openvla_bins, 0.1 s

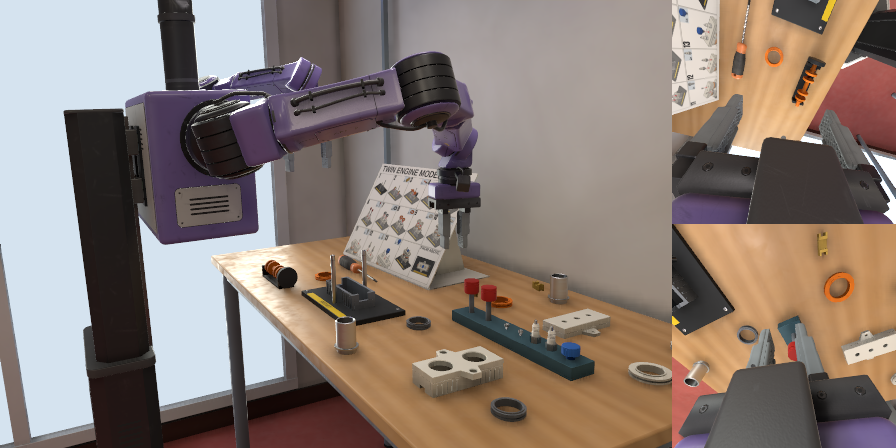R 244 37 1148, 3 98 18, 98 -6 17, 28. L -68 -146 1366, 4 98 20, -84 14 -52, 94. Base. Camera 416, -4 -98 -19

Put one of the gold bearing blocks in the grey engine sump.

137 140 138 128 130 128 75 128 128 128 128 128 128 255 128 128 128
